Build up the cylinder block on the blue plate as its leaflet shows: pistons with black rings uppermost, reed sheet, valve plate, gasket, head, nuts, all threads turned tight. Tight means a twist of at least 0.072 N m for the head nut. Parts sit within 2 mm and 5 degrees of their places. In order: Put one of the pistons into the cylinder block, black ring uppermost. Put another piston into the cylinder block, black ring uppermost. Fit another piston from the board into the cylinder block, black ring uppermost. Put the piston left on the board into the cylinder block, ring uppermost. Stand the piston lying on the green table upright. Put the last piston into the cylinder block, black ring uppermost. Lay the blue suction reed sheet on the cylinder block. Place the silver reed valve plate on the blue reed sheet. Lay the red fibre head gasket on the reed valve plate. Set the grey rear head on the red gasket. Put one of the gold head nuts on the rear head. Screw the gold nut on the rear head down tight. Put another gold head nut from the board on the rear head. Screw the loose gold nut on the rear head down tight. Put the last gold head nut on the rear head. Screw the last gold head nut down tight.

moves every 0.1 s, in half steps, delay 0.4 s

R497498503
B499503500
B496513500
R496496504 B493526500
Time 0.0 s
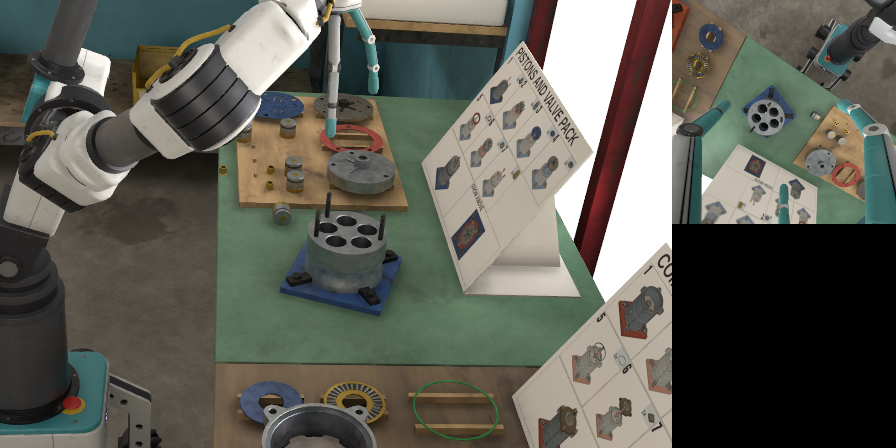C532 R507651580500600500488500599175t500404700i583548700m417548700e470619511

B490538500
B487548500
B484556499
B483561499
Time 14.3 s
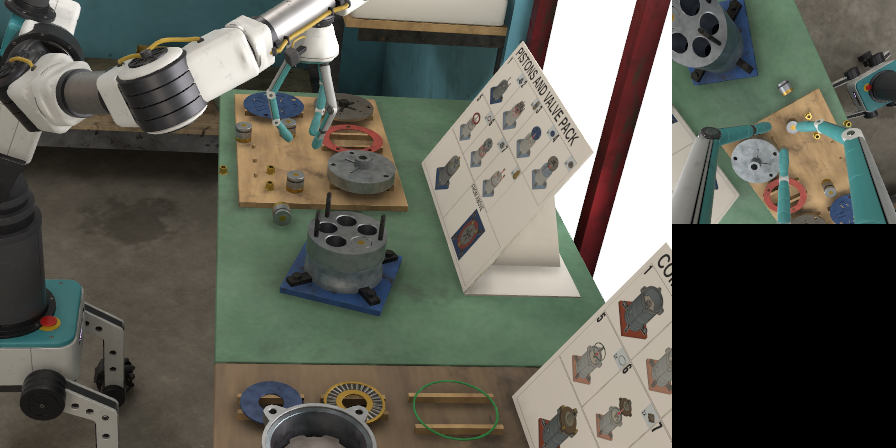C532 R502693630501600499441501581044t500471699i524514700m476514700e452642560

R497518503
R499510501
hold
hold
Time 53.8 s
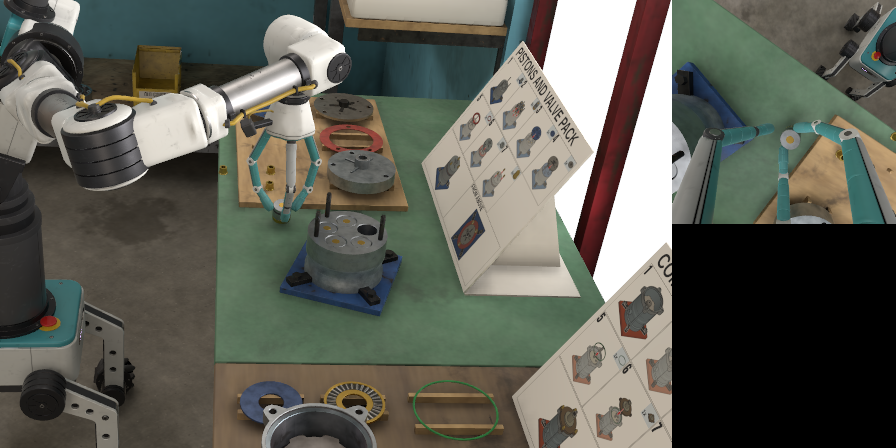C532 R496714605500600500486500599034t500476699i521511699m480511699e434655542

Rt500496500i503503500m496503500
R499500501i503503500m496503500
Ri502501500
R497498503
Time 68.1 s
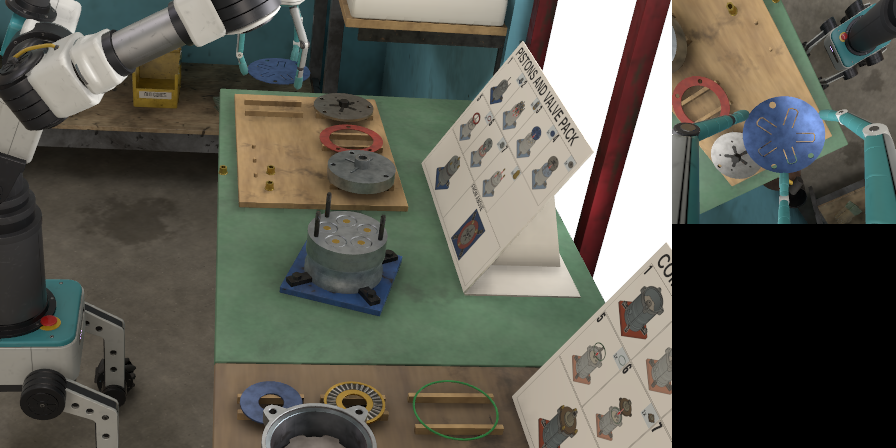C532 R489690702500600500436500577119t500434699i557533700m442534700e471626614

R542486317497444500500e465542366
R545494317497444500500e463550372
R542496317497444500500e459554379
R542498317497446500500e452552386
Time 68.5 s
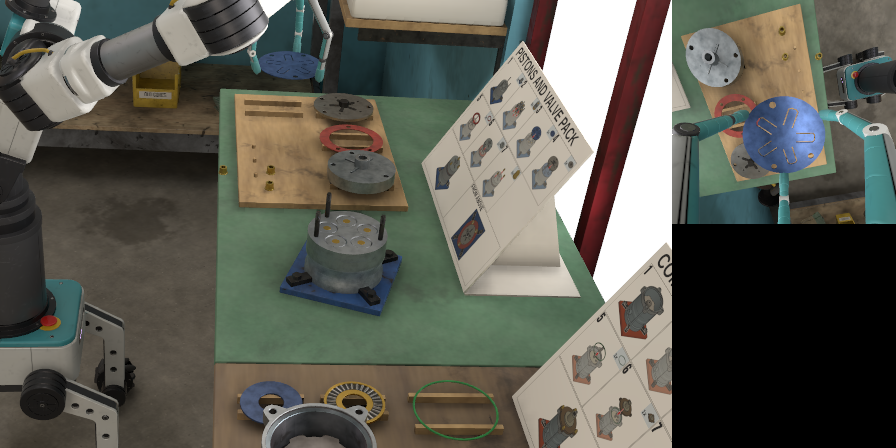C532 R496681675500600501416500554119t500434699i557533700m442534700e467628592

R542498317497446500500e445544396
R542498317499446499500e437532405
R542496317499444499500e439528418
R543496315499444499500e447530430
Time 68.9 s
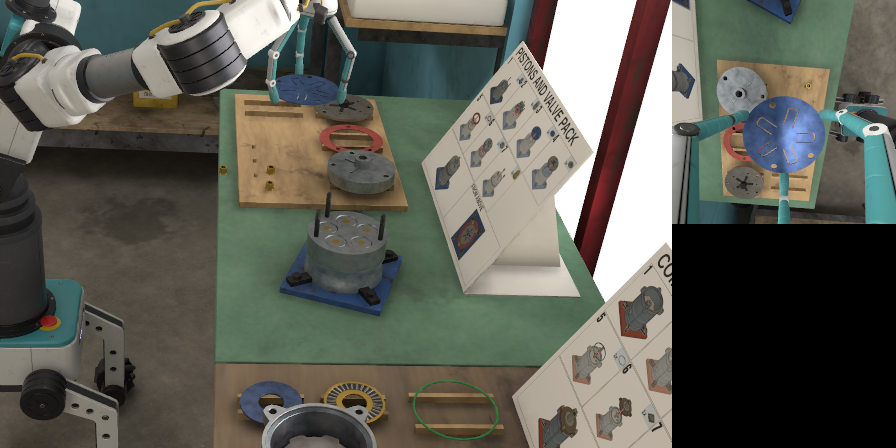C532 R503680646500600501404500527119t500434699i557533700m442534700e460636573

R543496315497444500500e456536441
R543498315497444500500e461532451
R542498317499444499500
R538502330499448499500
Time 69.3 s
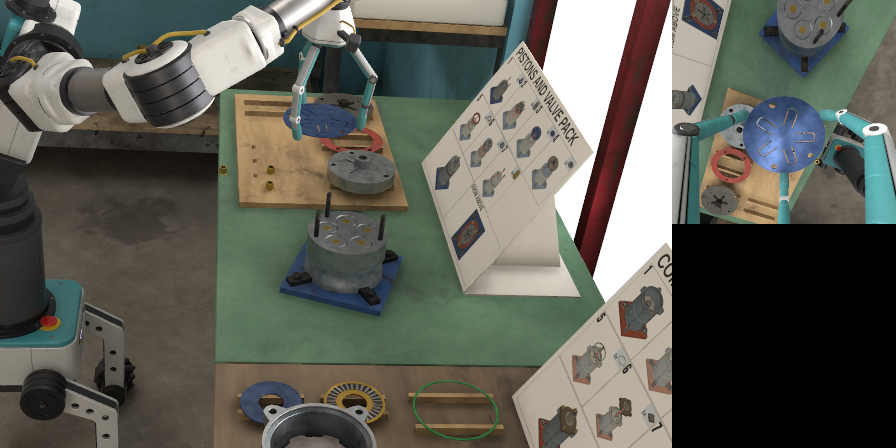C532 R511680613500600501400500494119t500434699i557533700m442534700e450641559

R534510347499454499500
R526524385499468499500
R516536426
R508536461
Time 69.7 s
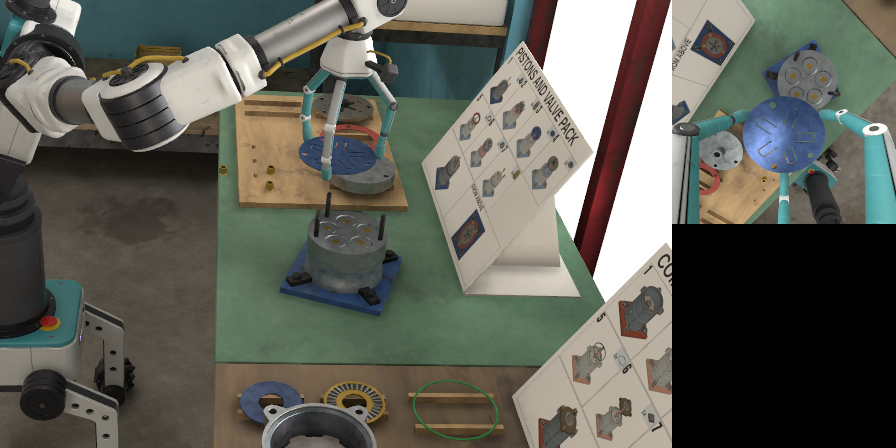C532 R517681588500600501405500469119t500434699i557533700m442534700e444645552

R502530486
R498518496
R499510501
hold
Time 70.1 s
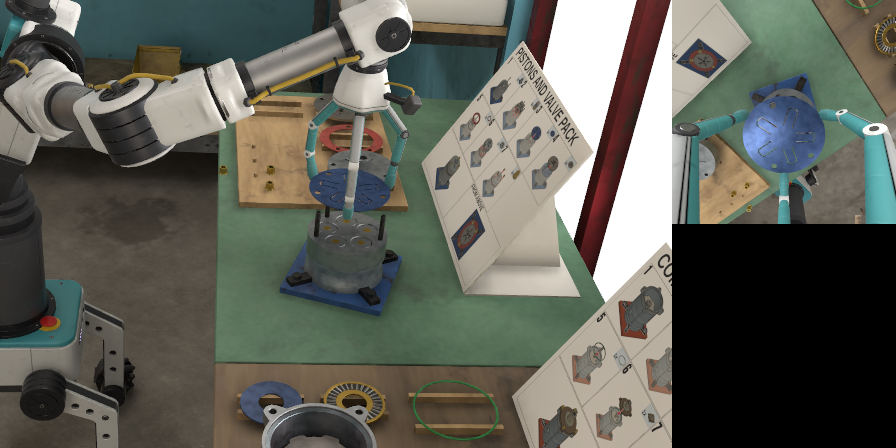C532 R521686573500600501410500456119t500434699i557533700m442534700e442649549

hold
hold
hold
R496498502
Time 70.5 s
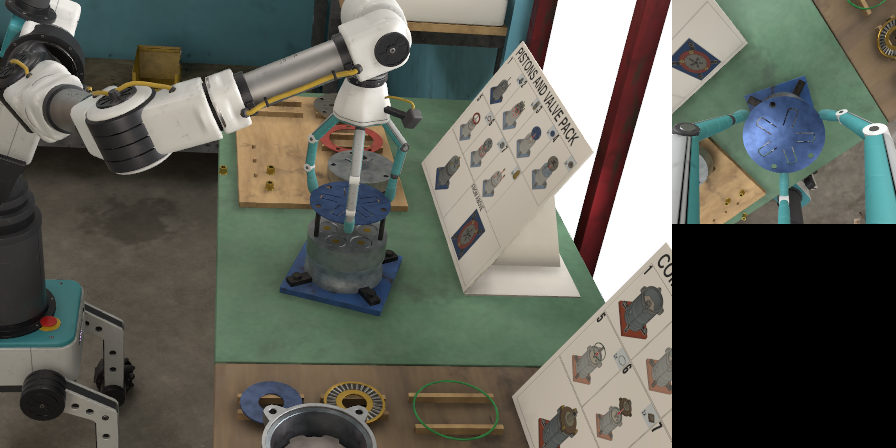C532 R521689572500600501410500456119t500434699i557533700m442534700e442650548

R496500502
R499502501
R499504501
R499504501
R499506501
R497506503
